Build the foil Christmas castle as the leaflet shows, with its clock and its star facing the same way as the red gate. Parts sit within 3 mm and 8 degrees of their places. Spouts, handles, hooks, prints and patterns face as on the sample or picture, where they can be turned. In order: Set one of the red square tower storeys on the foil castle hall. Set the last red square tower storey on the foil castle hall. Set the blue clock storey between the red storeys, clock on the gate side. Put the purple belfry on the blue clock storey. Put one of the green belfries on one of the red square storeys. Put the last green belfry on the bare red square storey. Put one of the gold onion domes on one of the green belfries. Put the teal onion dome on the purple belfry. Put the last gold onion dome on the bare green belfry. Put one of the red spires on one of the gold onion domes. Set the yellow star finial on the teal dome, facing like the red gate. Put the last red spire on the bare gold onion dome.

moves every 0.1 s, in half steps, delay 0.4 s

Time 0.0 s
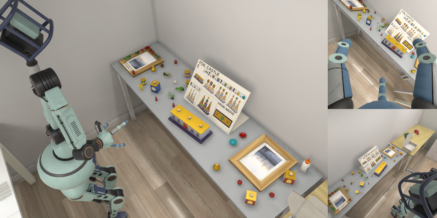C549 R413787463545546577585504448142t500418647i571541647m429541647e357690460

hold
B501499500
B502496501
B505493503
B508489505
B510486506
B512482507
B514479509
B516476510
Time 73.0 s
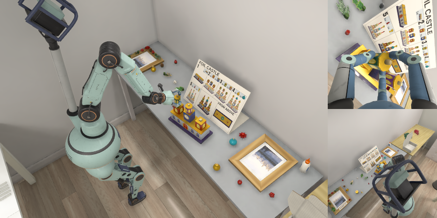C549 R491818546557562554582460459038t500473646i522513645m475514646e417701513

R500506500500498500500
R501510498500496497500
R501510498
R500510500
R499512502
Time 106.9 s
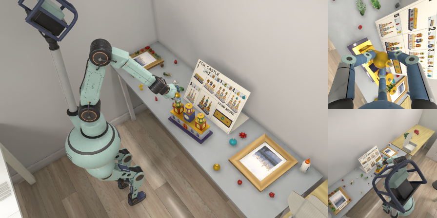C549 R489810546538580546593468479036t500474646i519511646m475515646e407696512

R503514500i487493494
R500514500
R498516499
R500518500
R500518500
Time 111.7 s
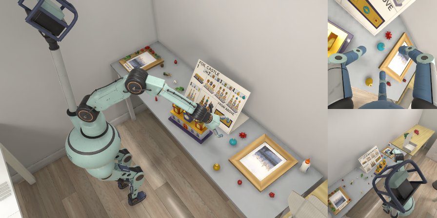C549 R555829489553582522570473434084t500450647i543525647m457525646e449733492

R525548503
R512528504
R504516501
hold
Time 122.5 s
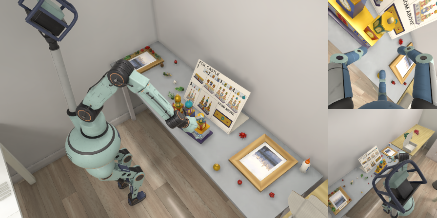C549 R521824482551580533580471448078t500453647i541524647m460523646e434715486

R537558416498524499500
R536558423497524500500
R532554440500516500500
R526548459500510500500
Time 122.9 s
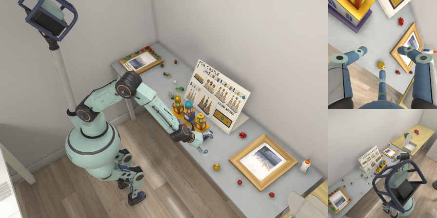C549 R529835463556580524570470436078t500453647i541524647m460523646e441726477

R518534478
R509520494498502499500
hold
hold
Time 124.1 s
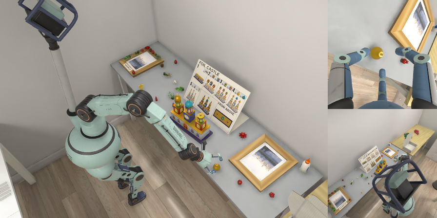C549 R539854446558580515560470426064t500459646i535520646m466520646e449744469

R506520502t500499501i501501501m499501501
Rm498501501
R500506500
Rt500496501
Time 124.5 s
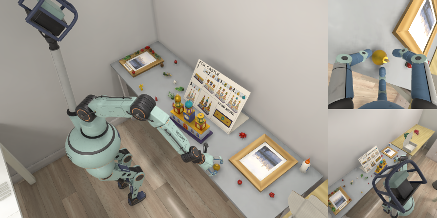C549 R542863447558580515560470426053t500465646i530517646m470517646e452752469

Rt500495501
Rt500503501i495497500m503498501
hold
Rt500504500m504497500
Rt500505500i495497500m504497500
R501504498t500500501i495497500m500499500
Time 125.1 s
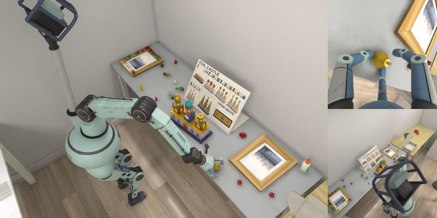C549 R542864447558580515560470426052t500467646i531518647m471517646e452753469

Rt500499500i495497500
Ri495497500
Ri495497500
Ri495497500
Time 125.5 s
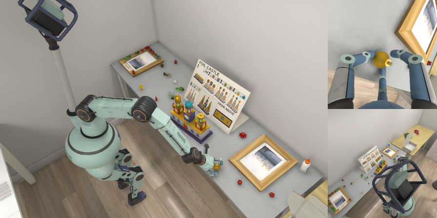C549 R542864447558580515560470426041t500472647i524514647m475516647e452753469

Rt500504499i495497497m506496498
Rt500509497i489494494m513492495
Rt500514495i484491491m518489492
hold
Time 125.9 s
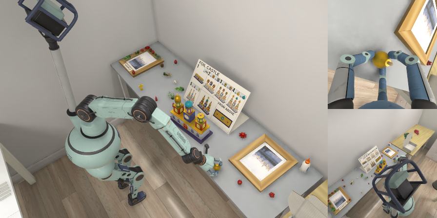C549 R542864447558580515560470426037t500471646i519511647m475515647e452753469

Rm516490493
Rt500512496
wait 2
R500496500
R502486501
R502468501t500510497i487493494m513491495
R499450502t500508497i490494495m511493496
R495436511500498500500
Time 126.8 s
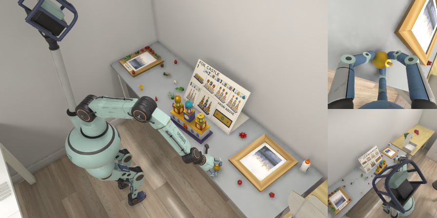C549 R542864447558580515560470426035t500472646i519511646m476515646e452753469

R492428526500496500500
R487424547500494500500t500509497
R482422565500490500500
R479428576502486501500t500510497i488493495m513492495
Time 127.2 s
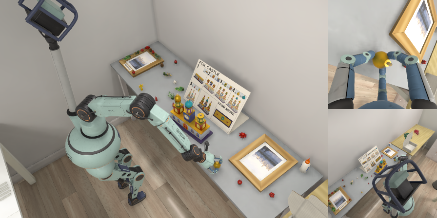C549 R542854448559580515560470426036t500472646i519510646m475514646e450745470

R477430582502486501500t500512496i487492494m515491494
R476436581499486502500t500513496i485492493m516490493
R475436585499486502500t500513495
R476438588502486501500
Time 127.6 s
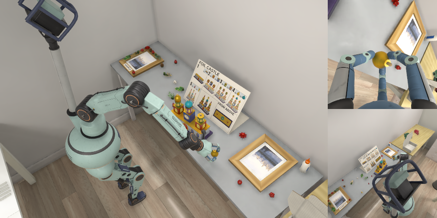C549 R538838461558579519565470430036t500472646i519510646m476514646e444730479

R475440585502486501500i485491492
R475444585500486500500
R476444588500486500500
R476448588502488501500
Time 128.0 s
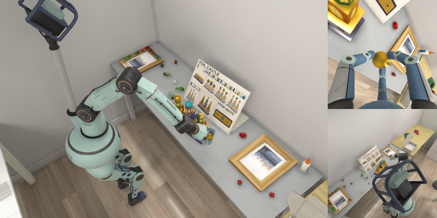C549 R533824480555580524572469437035t500472646i518511646m476514646e437717489

R476456583502490501500t500511496i487492494m515492494
R482476565500492500500t500508497i491494496m511493496
R488494542
R495506521t500509497
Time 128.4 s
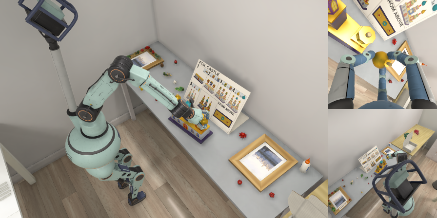C549 R527811499553580530577469444035t500472646i518511646m476514646e428708498

R500512507
hold
hold
R498500499
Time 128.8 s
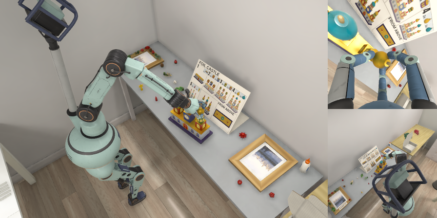C549 R524809509552580531579469447036t500472646i519510646m476514646e424705502

hold
R500502500t500511496i488493494m513492494
R502508501499500504500t500512496i487492494m515491494
R503512500498500506500
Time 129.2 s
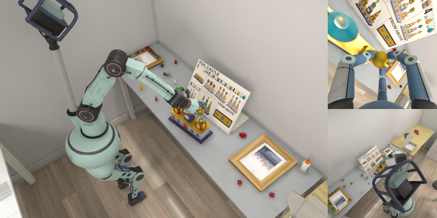C549 R524810510552580531579469447036t500472646i519510646m476514646e425706502

R503514500
R502512501i486492493
R500514500
R500516500
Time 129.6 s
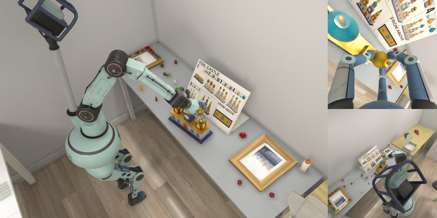C549 R524812510550581531580471447035t500472646i519510646m476514646e426706502

R500518500
R500520500
Rt500514495i484491492m516489493
R500508500t500513495i485491492m515490493
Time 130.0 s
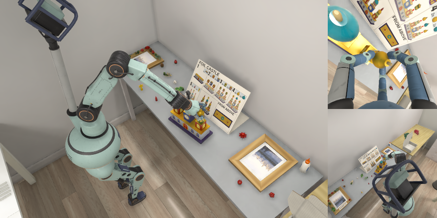C549 R524814510550581531580471447035t500472646i519510646m476514646e428708502

Rt500514495i482490491m517488492
Rt500516493i480488489m519487490
Rt500512495i484491492m515489493
R500504500t500504499i494497498m505496498
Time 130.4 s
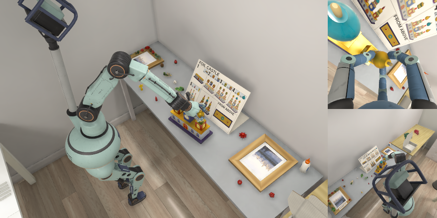C549 R524816510550581531580471447036t500472646i520511646m476515646e429708502

R500500500500500500500t500499500i501500500m499501500
R502500501t500497500i503501500m497502500
R502500501t500495500i504502500m496502500
R500496500t500489500i513508500m491504500
R498492499t500492500i511507500m494502500
R495484497t500497500i507505500
R489472495
R474454499
R459440506
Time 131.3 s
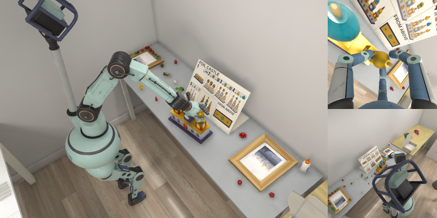C549 R524816510550581531580471447053t500464646i528516647m470518646e428708502

R439440521
R420448534
R414458547
R415468555
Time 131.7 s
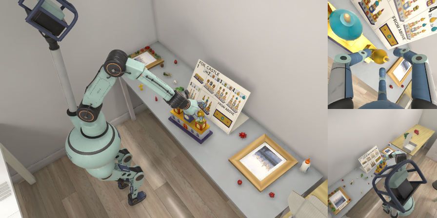C549 R520808509550581531580471447058t500463646i532519647m468519646e420702503

R424478564498504503500
R434484566497508508500
R450490558496510509500
R465496546496512509500
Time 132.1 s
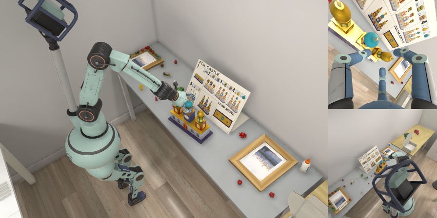C549 R503797517551581531579470447058t500463646i532519647m468519646e401693507

R476502542496512509500
R480504540496512509500
R480508540496514509500
R481514541496514509500
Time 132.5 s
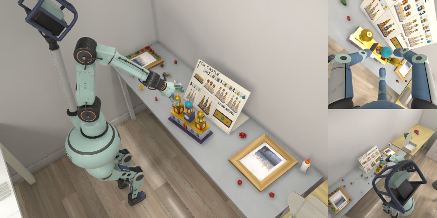C549 R490794530549584525577472443058t500463646i532519647m468519646e389690510

R486522541496514509500
R488530542496516509500
R487542547496520512500
R491554552495522514500
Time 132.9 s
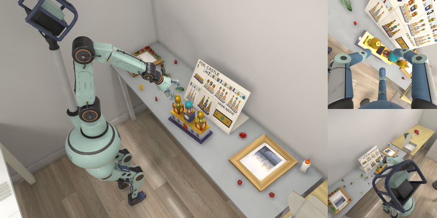C549 R485795539545587519573475436058t500463646i532519647m468519646e389690511

R494572557496526517500
R499582558497528518500
R500590556499530519500
R502594553499530519500
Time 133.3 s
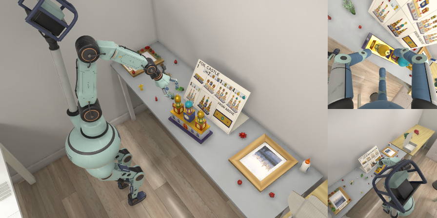C549 R482803549540591511566479428058t500463646i532519647m468519646e396693517

R503596551501528520500
R505596549502528521500
R504594544503526517500
R504588537502522514500
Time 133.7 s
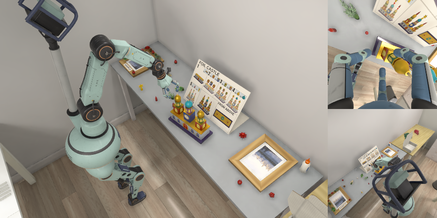C549 R481822561528596501552486416058t500463646i532519647m468519646e413703530

R503570524503514509500
R502548511
R500526503
R500514500
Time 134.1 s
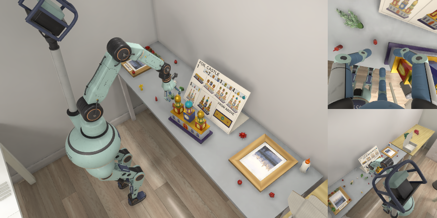C549 R481843572513599497536493407058t500463646i532519647m468519646e426718541

hold
hold
hold
R499506502t500511500i490494500m510494500
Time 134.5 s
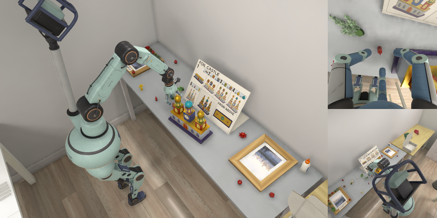C549 R482852574510599498532495405058t500463646i532519647m468519646e430723543

R498516503
R497530505t500511500i490494500m510494500
R497542505t500502500i497498499m503498499
R498546503t500507498i490494496m510494496
R500544500t500501500i497498499m503498499
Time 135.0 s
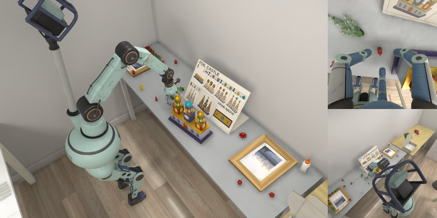C549 R482854574510599498532495405047t500469646i528516647m472516646e430724544

R500534500t500507498i491494497m509495497
R500520500t500499501i501500501m499501501
R500510500t500506498i493496497m507496497
Rt500500501i500500501m500500501
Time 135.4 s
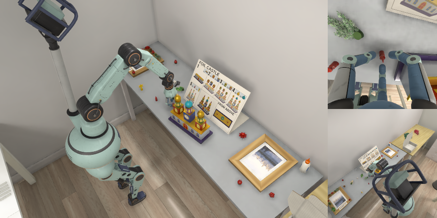C549 R481862575510599498532495405027t500477645i518511645m482510644e434731547

Rt500506498i493496497m507496497
Rt500496502i506504503m494504503
Rm493504503
Ri508505504m492505504
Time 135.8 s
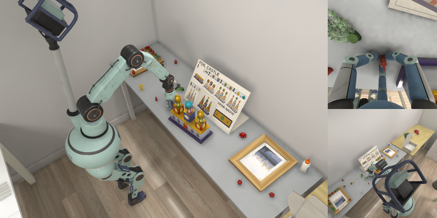C549 R481866575510599498532495405017t500481644i514508643m486508643e435732547

Rt500502501i498499501m501499501
Rt500503501
Ri495497499m504498500
Rt500504500i495497500m504498500
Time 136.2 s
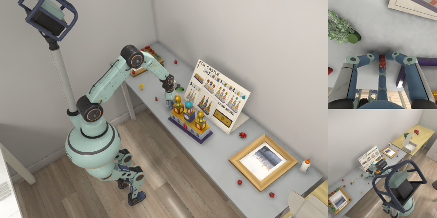C549 R481866575510599498532495405024t500480645i518510646m482510646e435732547

Rt500504500i496498500m504498500
Rt500504500i496498500m504498500
Rt500504500i495497500m504498500
Rt500503498i494496497m505497497
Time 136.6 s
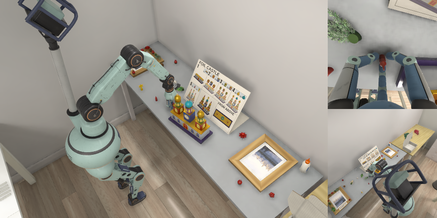C549 R481866575510599498532495405019t500483646i515508646m485509646e435732547

Rt500509495i486492491m513492492
Rt500515491i480488485m520488486
Rt500516491i480488485
Ri481489487m520490487
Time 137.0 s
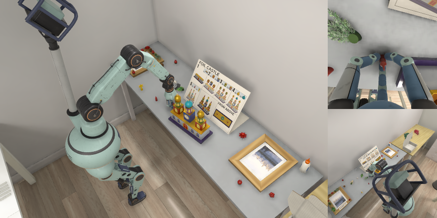C549 R481866575510599498532495405012t500486647i512507648m487508647e435732547

hold
hold
R500496500
R500488500
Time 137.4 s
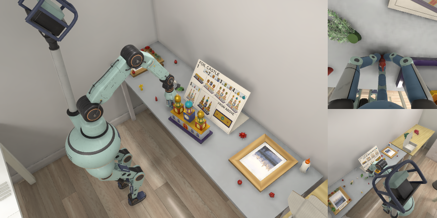C549 R481866575510599498532495405009t500487646i510506646m488506646e435732547

R500470500
R500450500500498500500
R500424500499492502500
R501404498499486502500
